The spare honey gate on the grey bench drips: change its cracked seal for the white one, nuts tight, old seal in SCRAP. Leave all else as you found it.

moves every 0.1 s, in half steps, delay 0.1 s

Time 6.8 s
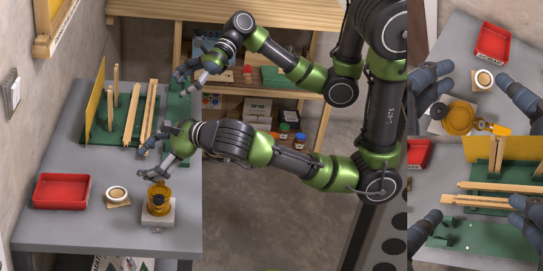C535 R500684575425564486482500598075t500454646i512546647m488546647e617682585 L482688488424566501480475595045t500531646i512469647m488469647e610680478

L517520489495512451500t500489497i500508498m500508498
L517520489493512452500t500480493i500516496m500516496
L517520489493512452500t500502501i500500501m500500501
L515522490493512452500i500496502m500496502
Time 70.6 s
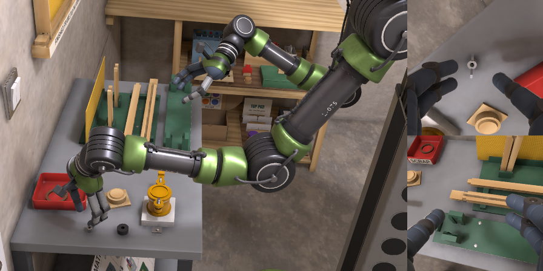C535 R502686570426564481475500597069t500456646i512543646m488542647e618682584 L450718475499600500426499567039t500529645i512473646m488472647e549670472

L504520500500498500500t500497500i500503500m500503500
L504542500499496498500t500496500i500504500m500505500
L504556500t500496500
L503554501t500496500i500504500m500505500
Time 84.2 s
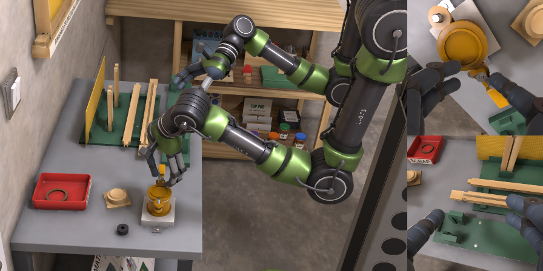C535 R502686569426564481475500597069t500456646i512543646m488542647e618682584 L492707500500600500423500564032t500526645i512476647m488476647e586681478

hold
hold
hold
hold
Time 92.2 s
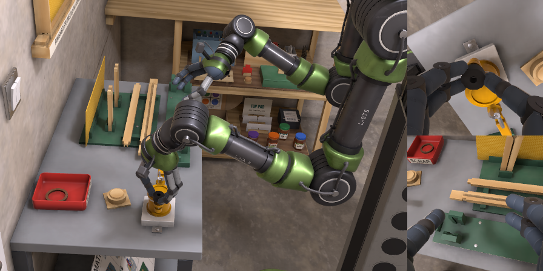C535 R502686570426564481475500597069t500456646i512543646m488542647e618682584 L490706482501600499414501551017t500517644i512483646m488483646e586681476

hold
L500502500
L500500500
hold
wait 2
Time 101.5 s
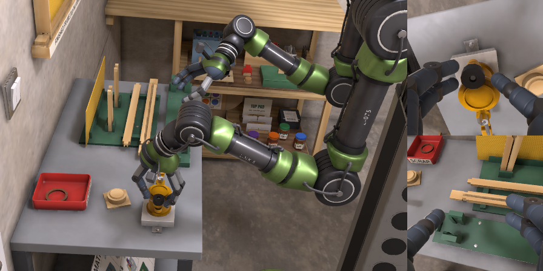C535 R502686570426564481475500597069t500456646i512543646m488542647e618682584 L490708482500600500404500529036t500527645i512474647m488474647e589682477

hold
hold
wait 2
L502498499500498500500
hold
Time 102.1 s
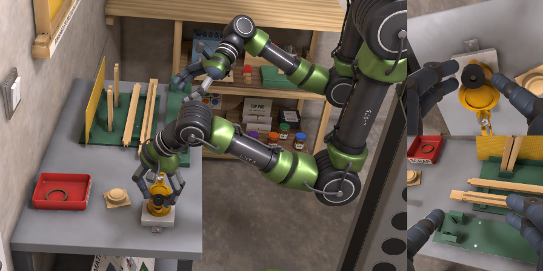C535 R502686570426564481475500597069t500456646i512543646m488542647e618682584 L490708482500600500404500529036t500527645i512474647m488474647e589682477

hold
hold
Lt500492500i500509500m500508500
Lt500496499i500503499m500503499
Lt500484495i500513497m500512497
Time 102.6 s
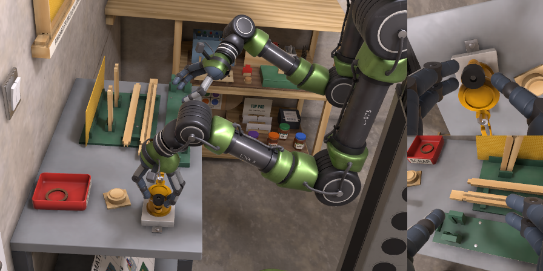C535 R502686570426564481475500597069t500456646i512543646m488542647e618682584 L490708482500600500404500528034t500526645i512475647m488475647e589682477

Lt500495500i500505500m500505500
Lt500498501i500503501m500503501
Lt500497500i500502500m500503500
Lt500482491i500514494m500515494
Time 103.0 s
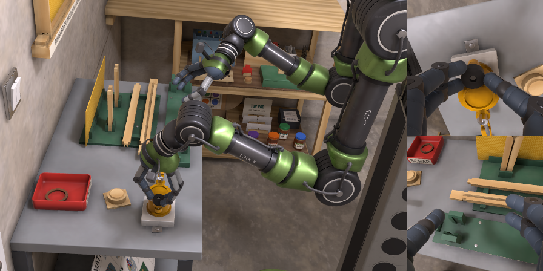C535 R502686570426564481475500597069t500456646i512543646m488542647e618682584 L490708482500600500404500528020t500519645i512482646m488481647e589682477

Lt500470482i500524488m500525488
L503500501500508500500t500470483
L503498501500520500500t500470482i500525488m500526488
L504498500500530500500t500469482i500526488m500527487
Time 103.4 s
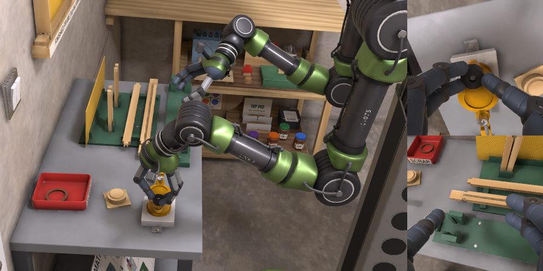C535 R502686570426564481475500597069t500456646i512543646m488542647e618682584 L490708482500600500404500529015t500516643i512484645m488483645e588682477

L504498500500538500500
L504498500500540500500
L506500501500540500500
L506500501500554500500
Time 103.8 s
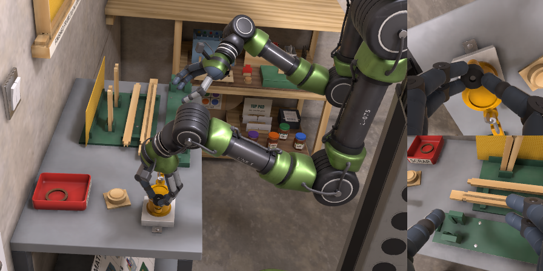C535 R502686570426564481475500597069t500456646i512543646m488542647e618682584 L490708482500600500411500546015t500516643i512484645m488483645e587681476

L506500501500580500500
L506500501500602500500
L506500501500616500500
L506498498500612500500
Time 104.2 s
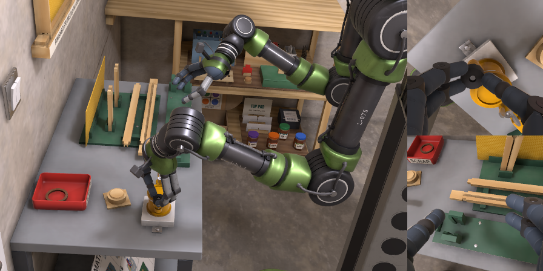C535 R502686570426564481475500597069t500456646i512543646m488542647e618682584 L490708483500600499435500576015t500516643i512484645m488483645e583681476

L506498498502598499500
L504498500502572499500
L504498500502542499500
hold
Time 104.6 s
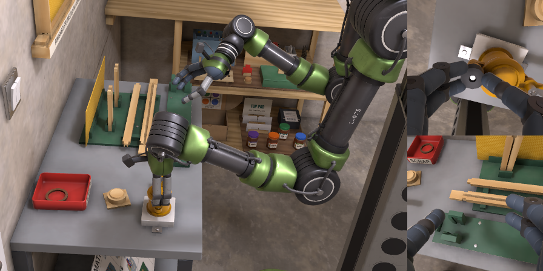C535 R502686570426564481475500597069t500456646i512543646m488542647e618682584 L491708483500600500485500599015t500516643i512484645m488483645e575680474

hold
Lt500470483m500526488
hold
hold
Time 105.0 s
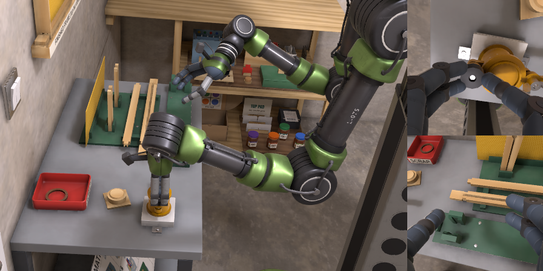C535 R502686570426564481475500597069t500456646i512543646m488542647e618682584 L491708483500600500492500600015t500516643i512483645m488483645e574679474

hold
Lt500484493i500514495m500514495
Lt500499500i500501500m500501500
Lt500501500i500499500m500499500
Lt500502500i500498500m500497500
L502500499t500503500i500497500m500496500
hold
Li500498500
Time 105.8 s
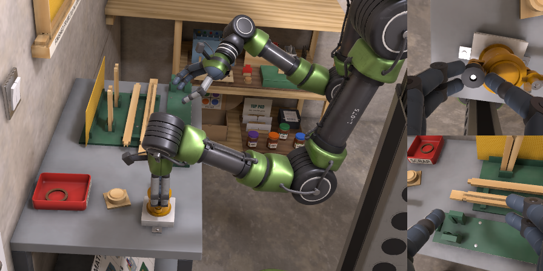C535 R502686570426564481475500597069t500456646i512543646m488542647e618682584 L491708483500600500493500600023t500520644i512480646m488479646e574679474

hold
L503498501500484500500
L503498501500452500500t500501500i500498500m500499500
L501498502500422500500t500502501
L500498500498406501500t500503501i500497500m500498500
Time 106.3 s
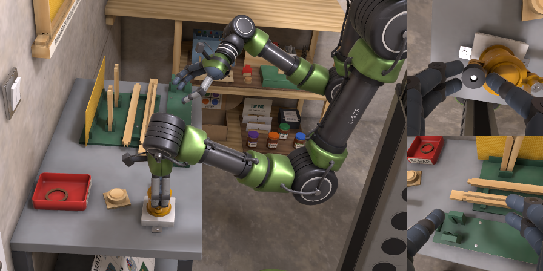C535 R502686569426564481475500597069t500456646i512543646m488542647e618682584 L491708483500600500485500599026t500521644i512479646m488478646e575680474

L500498500498400501500t500503501
L502500499499400503500t500503501
L500498500501416502500
L501498502501448502500
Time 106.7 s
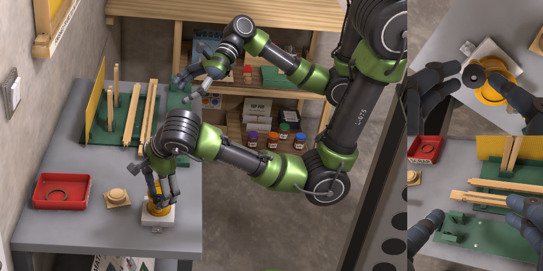C535 R502686570426564481475500597069t500456646i512543646m488542647e618682584 L490708482501600500435501576031t500524645i512476646m488476646e583681476

L500498500
hold
hold
hold
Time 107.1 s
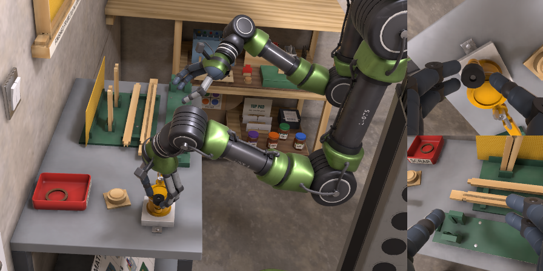C535 R502686570426564481475500597069t500456646i512543646m488542647e618682584 L490708483500600500420500559032t500525645i512476646m488476646e586681476

Lt500496500i500503500m500503500
Li500509500m500509500
Lt500495500m500504500
Lt500495500i500504500m500504500
Lt500495500i500499500m500499500
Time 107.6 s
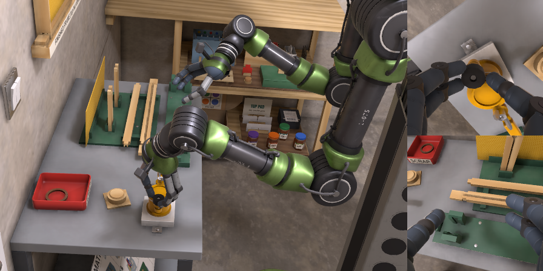C535 R502686570426564481475500597069t500456646i512543646m488542647e618682584 L490708482500600500420500560023t500521645i512482646m488481646e586681476

Lt500498499i500502499m500502499
Lt500488495i500511496m500510497
Lt500479490i500520493m500519493
L503498501500506500500t500474486i500524490m500523490
L503498501500536500500t500474486
L503498501500574500500t500473485i500523489m500522490
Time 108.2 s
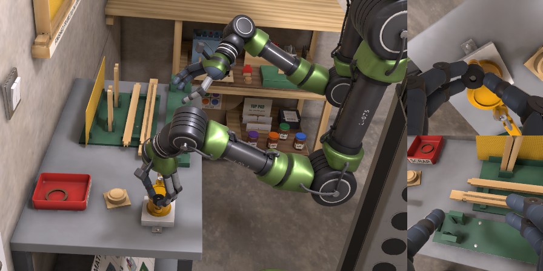C535 R502686570426564481475500597069t500456646i512543646m488542647e618682584 L490708483500600500420500560016t500517644i512484646m488483646e586681476

L506498501500602500500
L504496500501614502500
L506496501501604502500i500524489
L502496499501586502500t500471484i500526488m500522490
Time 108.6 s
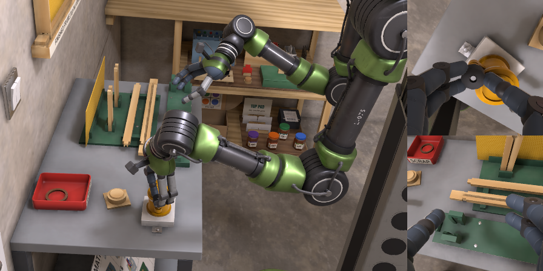C535 R502686570426564481475500597069t500456646i512543646m488542647e618682584 L491708483500600499456501590017t500517644i512483646m488484645e580681475

L497496499501554502500i500529487m500519491
L497496499502528499500i500530486m500517492
Lm500516493
L494496499500504500500m500515493
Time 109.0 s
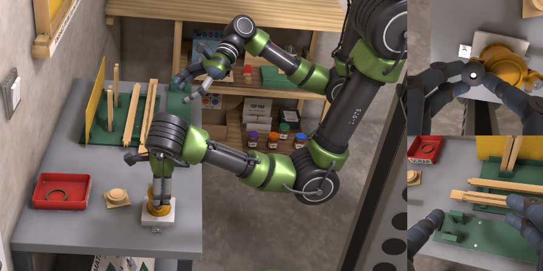C535 R502686570426564481475500597069t500456646i512543646m488542647e618682584 L492708483500600500492500600015t500516643i512481646m488488644e575680474

hold
Lt500473485
hold
hold
Lt500486494i500516495m500507497
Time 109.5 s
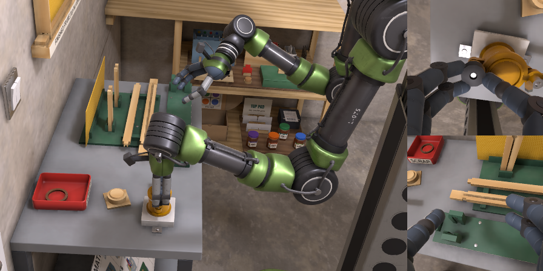C535 R502686570426564481475500597069t500456646i512543646m488542647e618682584 L492708483500600500493500600015t500516643i512481646m488488645e574680474

Lt500500501i500501500m500501500
Lt500501500i500499500m500499500
Lt500503500i500498500m500497500
L497498499t500503499i500497499m500497499
Li500497500
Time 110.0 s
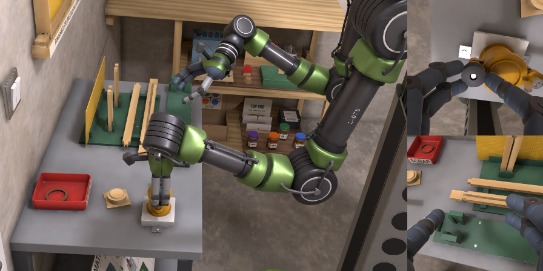C535 R502686570426564481475500597069t500456646i512543646m488542647e618682584 L491708483500600500493500600021t500519644i512479647m488484645e574679474

Li500498500m500499499
Lt500499500
L501488502500496500500t500499500
L500470504500490500500
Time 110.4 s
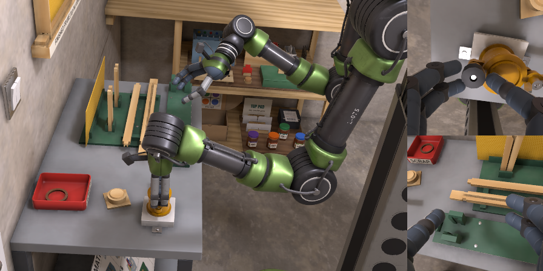C535 R502686570426564481475500597069t500456646i512543646m488542647e618682584 L491708483500600500494500600024t500521643i512477646m488482645e574679474

L497460521500486500500m500501500
L491464553500484500500m500501500
L487482572500488500500t500503501m500496501
L488502577500492500500t500504502m500495502
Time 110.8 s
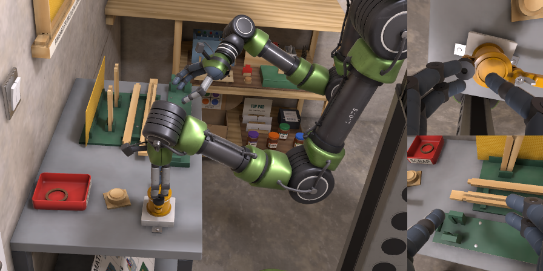C535 R502686569426564481475500597069t500456646i512543646m488542647e618682584 L490703487500600500486500599023t500520643i512477646m488483645e572679475

L490520559500494500500m500494502
L496532534t500503501
L501530516
L508520512
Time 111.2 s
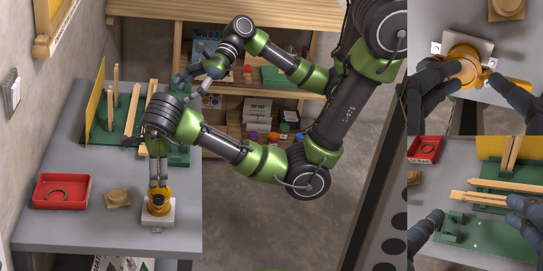C535 R502686570426564481475500597069t500456646i512543646m488542647e618682584 L488706497500600500483500599030t500524645i512477646m488477647e572679477

L511508514
L517502515
L519500514
L524498511
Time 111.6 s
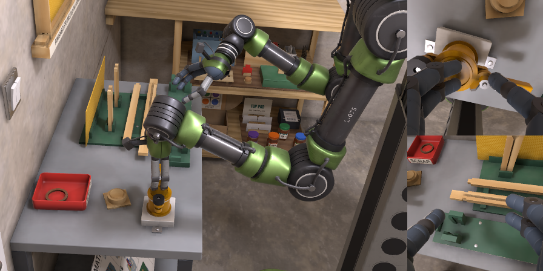C535 R502686569426564481475500597069t500456646i512543646m488542647e618682584 L489708498500600500483500598030t500523645i512477646m488477647e574680477

L527498509
L531498504t500503501
L533498500t500504501
L534500495
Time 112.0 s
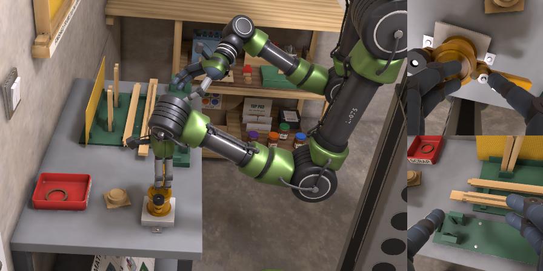C535 R501686569426564481475500597069t500456646i512543646m488542647e618682584 L491708499499600500482500598031t500525645i512477646m488477647e577680477

L531500489
L525500484
L520500480t500495500
L518502479t500491499
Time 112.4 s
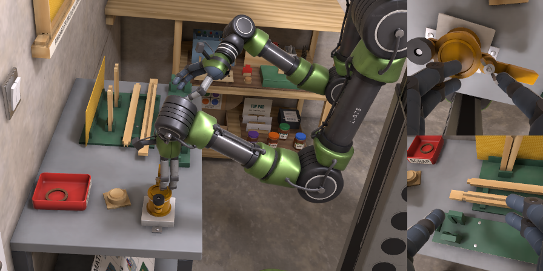C535 R502686570426564481475500597069t500456646i512543646m488542647e619682584 L494707498499600500482500598040t500534647i512477646m488477647e580681477

L517502482t500488498
Lt500484497
Lt500482497
Lt500481496
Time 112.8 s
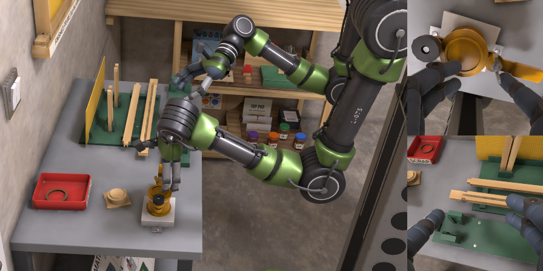C535 R502686570426564481475500597069t500456646i512543646m488542647e619682584 L495707497499600501482499598041t500535647i512477646m488477647e581681477

Lt500480496
Lt500479495
Lt500478495
Lt500478494
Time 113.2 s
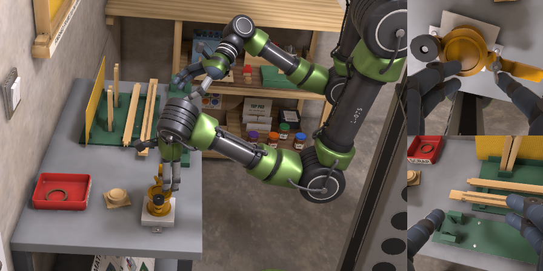C535 R502686570426564481475500597069t500456646i512543646m488542647e619682584 L495708497499600501483499598038t500532647i512477646m488477647e581681477

Lt500478494
Lt500477493
Lt500477493
Lt500477493
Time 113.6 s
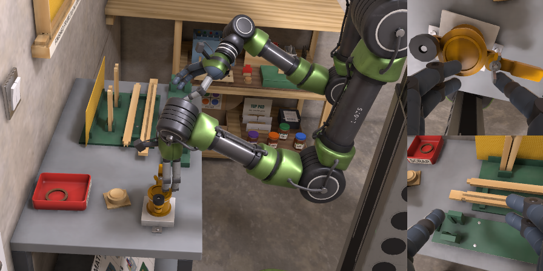C535 R502686570426564481475500597069t500456646i512543646m488542647e619682584 L495708497499600500483499599035t500529646i512477646m488477647e581681477

Lt500477492
L506500484t500477492
L505500482t500477492
L505500478t500477492
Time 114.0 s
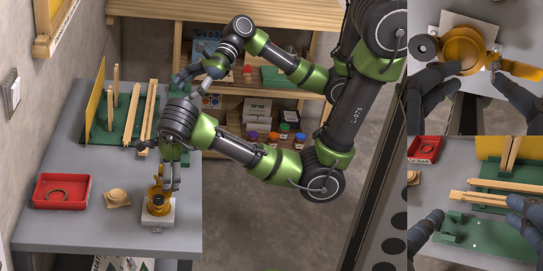C535 R502686570426564481475500597069t500456646i512543646m488542647e619682584 L495708497500600500483499599033t500527646i512477646m488477647e581681477

L504498476
L504498476
Lt500476492
hold
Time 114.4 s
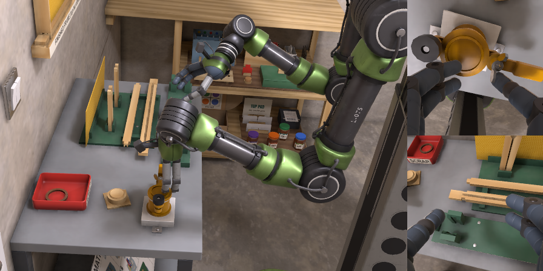C535 R502686570426564481475500597069t500456646i512543646m488542647e619682584 L496708496500600501483499599033t500527646i512477646m488477647e580681477

Lt500475491
L503500482
hold
Lt500474491
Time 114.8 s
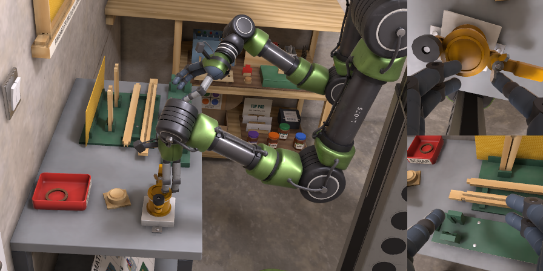C535 R502686570426564481475500597069t500456646i512543646m488542647e618682584 L496708496500600501484499599033t500527646i512477646m488477647e580681477

hold
Lt500473490
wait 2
L504498488
L506498494t500472490
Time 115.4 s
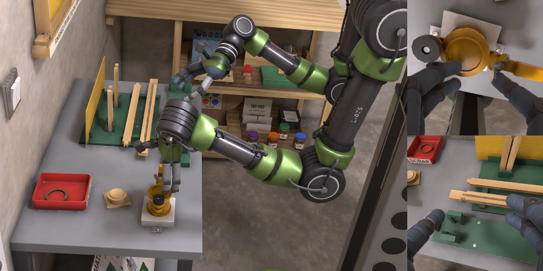C535 R502686570426564481475500597069t500456646i512543646m488542647e618682584 L496708496500600501484499599033t500527646i512477646m488477647e580681477

L504500502t500472489
L503498505
L500494504t500476490
L497488502t500480491
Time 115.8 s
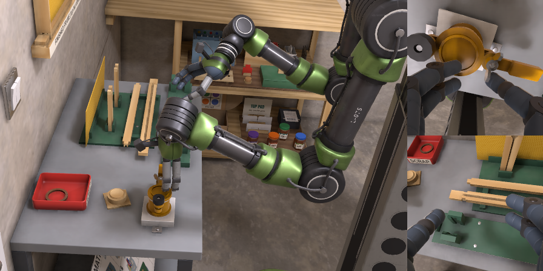C535 R502686570426564481475500597069t500456646i512543646m488542647e618682584 L496708498500600500483500599025t500519644i512477646m488477647e580681477

L497478499t500483492
L495464496t500486494
L496444493t500489495
L496432491502498503500t500494498
